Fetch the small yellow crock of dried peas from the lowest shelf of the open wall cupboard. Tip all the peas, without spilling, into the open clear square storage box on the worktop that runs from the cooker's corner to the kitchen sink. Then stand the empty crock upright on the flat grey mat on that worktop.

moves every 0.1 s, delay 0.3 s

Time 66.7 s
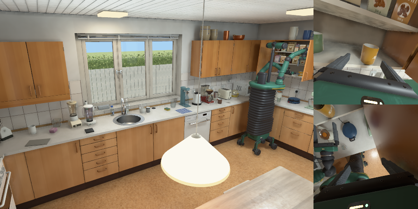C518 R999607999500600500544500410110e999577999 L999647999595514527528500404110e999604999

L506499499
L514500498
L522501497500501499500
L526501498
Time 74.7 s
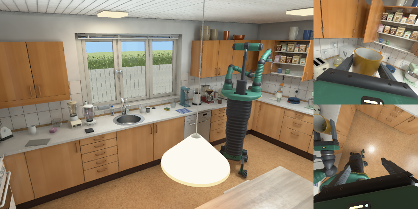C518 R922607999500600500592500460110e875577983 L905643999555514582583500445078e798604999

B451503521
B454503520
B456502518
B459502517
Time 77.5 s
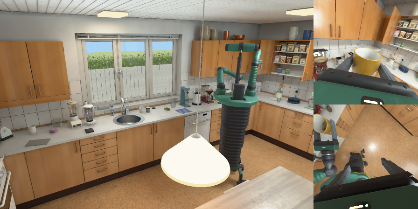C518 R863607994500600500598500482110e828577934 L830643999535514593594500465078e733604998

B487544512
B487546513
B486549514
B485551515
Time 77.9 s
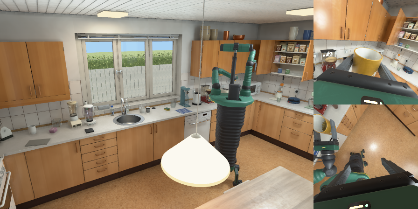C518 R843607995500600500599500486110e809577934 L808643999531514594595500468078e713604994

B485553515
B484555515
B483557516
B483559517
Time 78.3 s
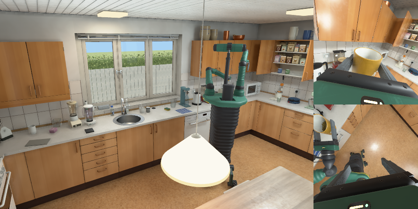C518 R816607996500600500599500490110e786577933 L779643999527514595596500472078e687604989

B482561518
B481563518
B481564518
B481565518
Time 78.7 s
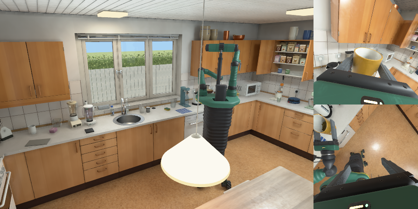C518 R786607995500600500600500495110e759577931 L745643999522514596597500477078e657604982

B480567519
B480568520
B480569520
B480569519
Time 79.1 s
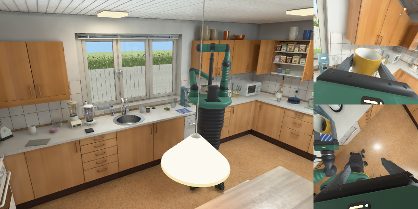C518 R751607992500600500600500501110e728577927 L707643999517514598599500483078e624604972

B479570519
B479571520
B479571521
B479571521
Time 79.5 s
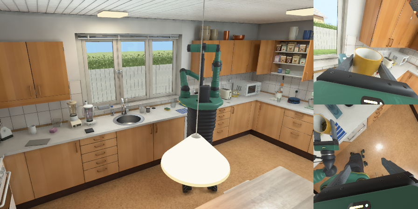C518 R715607987500600500600500507110e695577921 L667643999511514598599500489078e589604959

B479571520
B479571520
B479571520
B479570520
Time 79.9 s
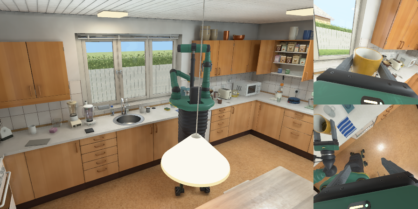C518 R677607979500600500599500513110e662577912 L626643999505514599600500495078e553604943

B479570520
B479569520
B480568519
B481567519
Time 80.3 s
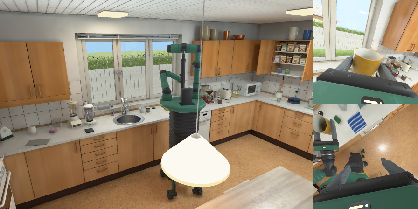C518 R640607969500600500598500519110e630577901 L586643999498514599600500502078e519604925

B481566519
B481565518
B481564518
B481562518
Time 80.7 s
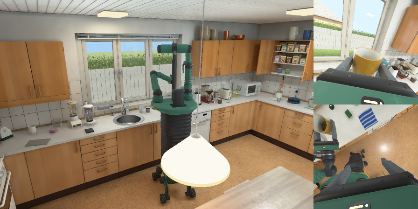C518 R605607957500600500597500525110e599577889 L548643999492514599600500508078e487604906

B482560517
B483558517
B484557516
B484555515
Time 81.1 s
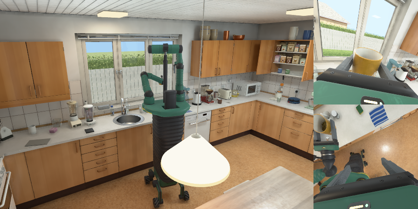C518 R577607946500600500595500530110e571577875 L518643988487514598599500513078e458604886

B485552515
B485550514
B486548513
B487545513
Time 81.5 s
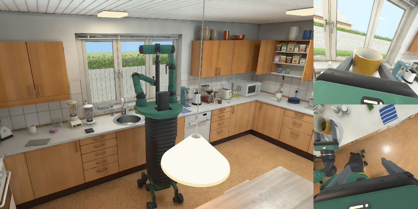C518 R545607931500600500593500536110e547577862 L484643970482514597598500518078e434604868

B488542513
B488540512
B489537510
B490534509
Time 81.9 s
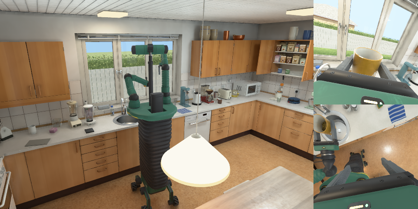C518 R525607920500600500592500539110e527577850 L462643956478514597598500522078e414604851

B491531509
B492528508
B493525507
B494523506
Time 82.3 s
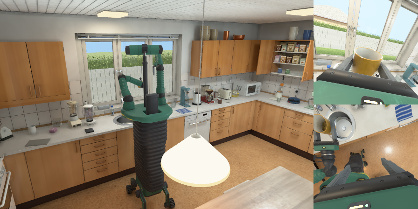C518 R505607908500600500590500543110e512577840 L441643942474514596597500526078e399604837

B495520506
B496516505
B496512503
B497509502
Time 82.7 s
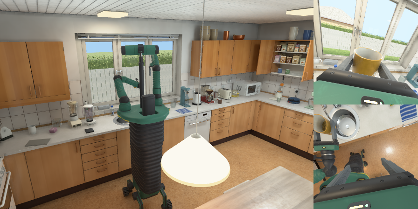C518 R493607901500600500589500545110e502577833 L428643933472514595596500528078e388604827

B498506502
hold
hold
hold
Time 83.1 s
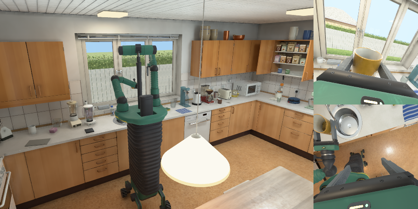C518 R487607897500600500589500546110e496577829 L422643929471514595596500529078e383604822

hold
hold
hold
hold
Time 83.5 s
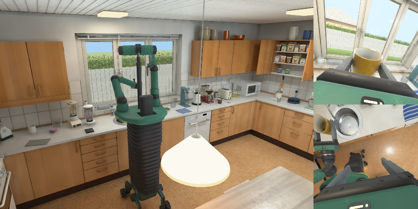C518 R487607897500600500589500546110e496577829 L422643928471514595596500529078e383604821

L499498497
R499502497e500504502 L499501498e500504500
R499507498e500508502 L499506498e500509500
R500511498e500513502 L499510498e500513500
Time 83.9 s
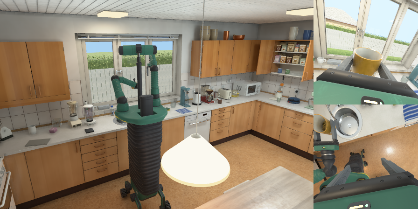C518 R487607897500600500589500546110e496577829 L422643929471514595596500529078e383604821

R500515498e500518502 L500515498e500518500
R499519498e500521501 L500519498e500522501
R499523498e500521499 L499523498e500524502
R499524498e500520498 L499523498e500523502
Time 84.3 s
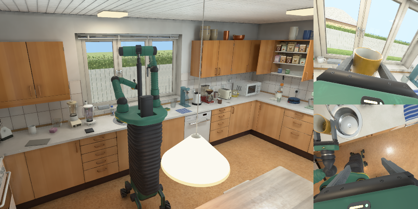C518 R487611897500600500589500546110e496580828 L422647929471514595596500529078e383607822

R499521497e500520500 L499521497e500522501
R500519497e500521501 L499518497e500521500
R500519497e499521502 L499518498e500521500
R499520497e499521502 L500519498e500522501
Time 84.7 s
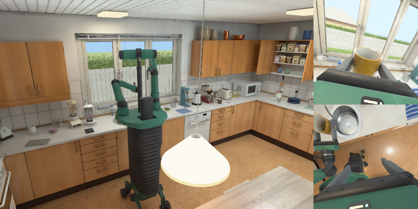C518 R487621897500600500589500546110e496589828 L422657929471514595596500529078e383617822

R499518498e500521502 L500518498e500521500
R500519498e500521502 L499518498e500521500
R500519498e500521502 L499517498e500521500
R499519497e500521502 L500519498e500522501
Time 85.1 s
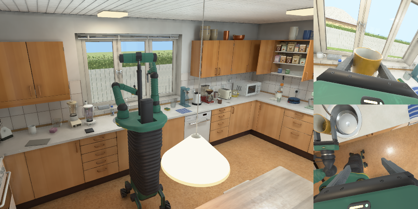C518 R487629897500600500589500546110e496598827 L422665929471514595596500529078e383626822

R499518497e500521502 L500518497e500521500
R500519498e500521502 L499519497e500521500
R500518498e500521502 L499517498e500521500
R499519498e500521502 L499518498e500521500
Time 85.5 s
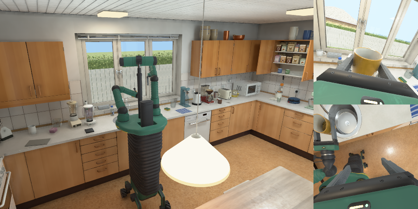C518 R487639897500600500589500546110e496607827 L422675929471514595596500529078e383635822

R499519498e500521502 L500518498e500521500
R500519498e499521502 L500518498e500521500
R500518497e499521502 L500517498e500521500
R499518497e500521502 L499518498e500521500
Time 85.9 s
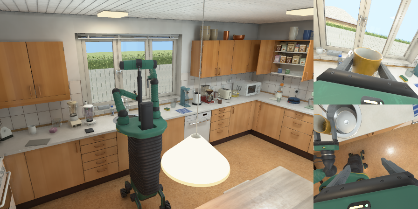C518 R487648897500600500589500546110e496616828 L422684929471514595596500529078e383643822

R499519498e500521502 L499519498e500522500
R499519498e500521502 L499519498e500522500
R499519498e500521502 L500518498e500521500
R500517498e500521503 L500516498e500520500
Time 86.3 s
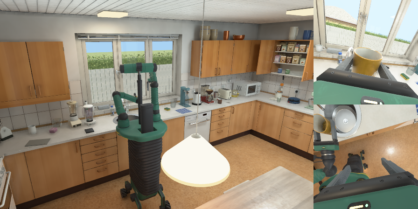C518 R487657897500600500589500546110e496625828 L422693929471514595596500529078e383652822

R500513498e500522505 L500512498e500518498
R500508498e499516505 L499508498e500513498
R500503498e499508503 Le500507500
R499500497
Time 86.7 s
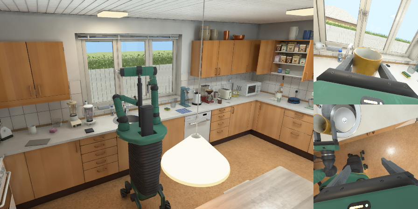C518 R487665897500600500589500546110e496634828 L422701929471514595596500529078e383661822

hold
hold
hold
hold
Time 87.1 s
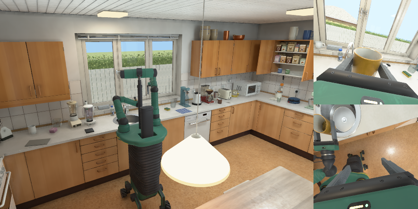C518 R487668897500600500589500546110e496638829 L422704929471514595596500529078e383665821

B501502500
B503507500
B505514500
B507522500
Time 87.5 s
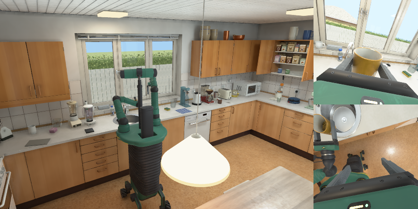C518 R487668897500600500589500546110e496638829 L422704928471514595596500529078e383665821

B510528501
B512534501
B514539501
B516544501
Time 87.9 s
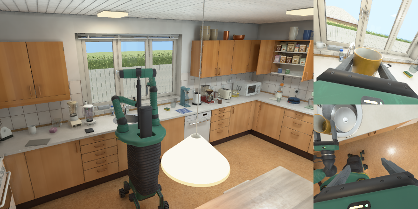C518 R482668896499600500589501546110e489638828 L417704928471514595596501529078e376664820

B518549501
B520554501
B521557501
B522560501
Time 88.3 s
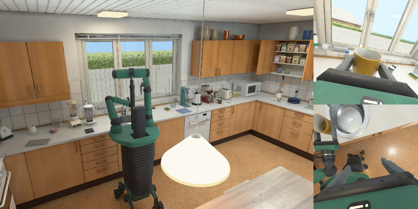C518 R462668893500600500589500546110e471638825 L397704925471514595595500530078e358664817

B522563501
L500498498 B523565501
B524565501
B524565501
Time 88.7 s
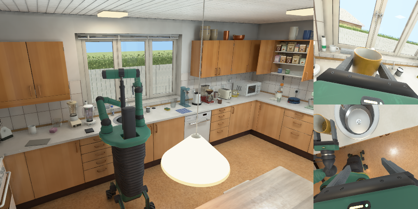C518 R435668890500600500589500546110e444638822 L370704921470514594595500530078e331664814

B523565501
B523565502
B523563502
B522560501
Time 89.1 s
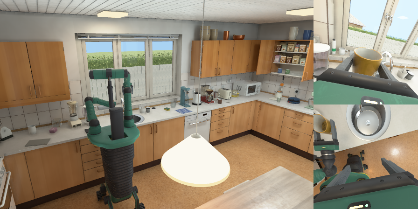C518 R408668886500600500588500547110e413638818 L342704917470514594595500530078e300665809

B520557501
B519553501
B518549501
B516544501
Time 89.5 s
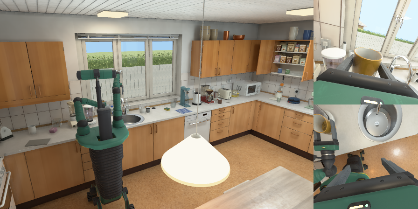C518 R377668882500600500588500547110e383638814 L311704913470514594595500531078e271665805

B514539501
B512533500
B510527500
B508520501
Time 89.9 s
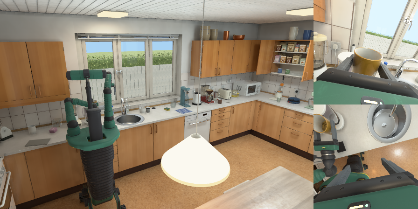C518 R349668878500600500588500547110e360638810 L283704909469514594595500531078e247665801

B505514500
B502507500
hold
hold
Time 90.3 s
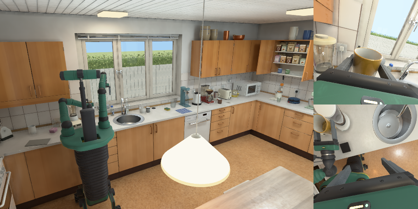C518 R335668876500600500588500548110e347638808 L270704906469514594595500531078e234665799

hold
hold
hold
hold
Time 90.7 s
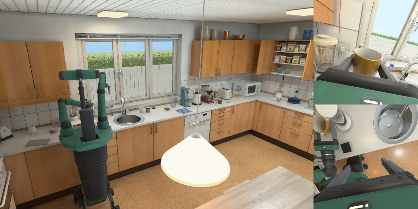C518 R334668876500600500588500548110e345638808 L268704906469514594595500531078e232665799

hold
hold
hold
L496499496
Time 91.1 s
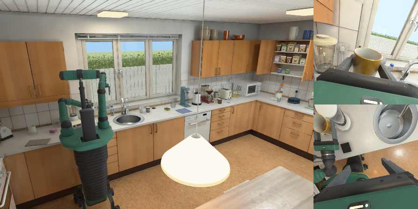C518 R335668876500600500588500548110e345638808 L269704907469514594595500531078e232665799

L490500493500499501500
L482501488499498502500
L476503483499497503500
L469504479499496504500
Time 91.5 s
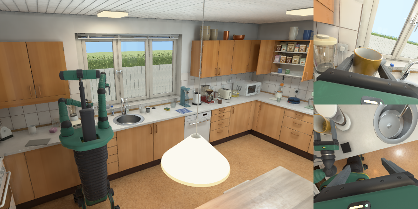C518 R335668876500600500588500548110e345638808 L269704906469514594595500531078e232665798

L463505477498495505500
L457507474498494505500
L454508472498494506500
L451509470497494506500
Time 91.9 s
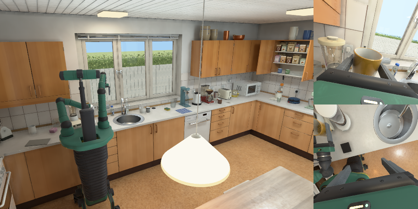C518 R335668876500600500588500548110e345638808 L259706900465514593594505535078e228662793

L449510469497494506500
L448510469497494507500
L448511470496494507500
L450511471496494507500
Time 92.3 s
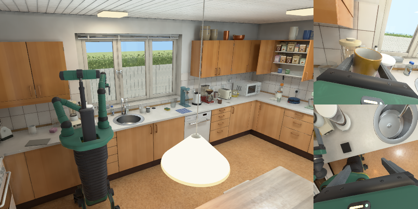C518 R335668876500600500588500548110e345638808 L240710889457514589590514541078e222657783

L453511473496495507500
L457510476496496506500
L461510479496496506500
L463511484496497506500
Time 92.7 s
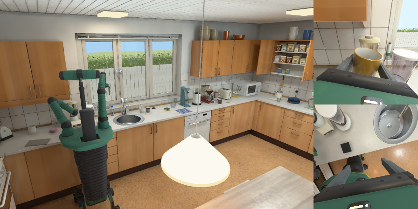C518 R335668876500600500588500548110e345638808 L219716876449514585585525547078e218654772

L462511490496498507500
L458513498496498508500
L455514504495498508500
L452516510494499508500
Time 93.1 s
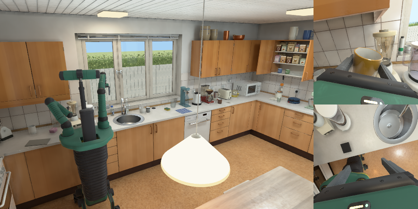C518 R335668876500600500588500548110e345638808 L201721868444514581580536549078e214654765

L450516514494499509500
L449516517495499509500
L450516520495500509500
L452516522494500509500
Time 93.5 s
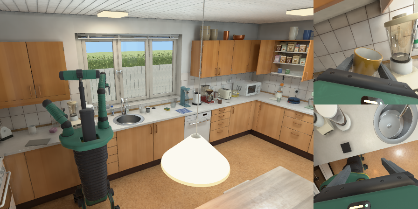C518 R334668876500600500588500548110e345638808 L184727869441513579574547548078e207661765

L453514522494499509500
L458512522495499508500
L462511522496499507500
L468509519496500506500
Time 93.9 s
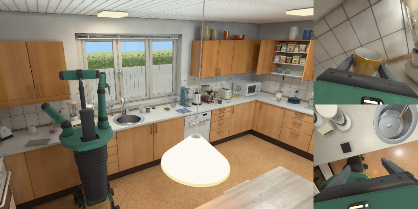C518 R334668876500600500588500548110e345638808 L159736878438511578566562544078e199672770

L474507516497500505500
L483503511498500504500
L490501507
L497498503499500501500
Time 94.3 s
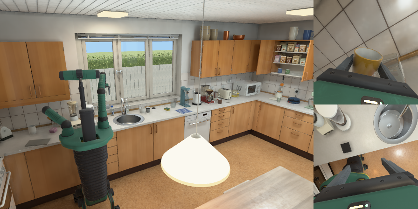C518 R334668876500600500588500548110e345638808 L143742886436510576559570540078e196683777

hold
hold
L501497500
hold
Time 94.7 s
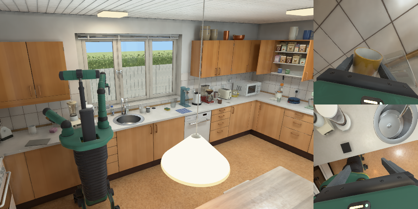C518 R334668876500600500588500548110e345638808 L135745891436510576555574538078e195688780

hold
hold
hold
L502496499
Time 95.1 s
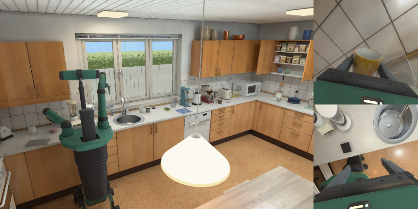C518 R334668876500600500588500548110e345638808 L135745891436510576555574537078e195688780

L503496499
hold
hold
hold
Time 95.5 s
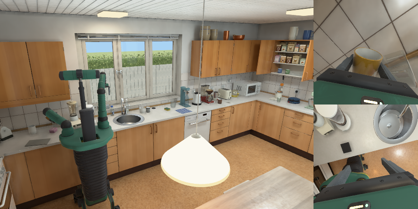C518 R334668876500600500588500548110e345638808 L135744891436510576555574537078e195688780

L499497504497500505500
L496498509494500511500
L493500514492499513500
L491503518492499512500
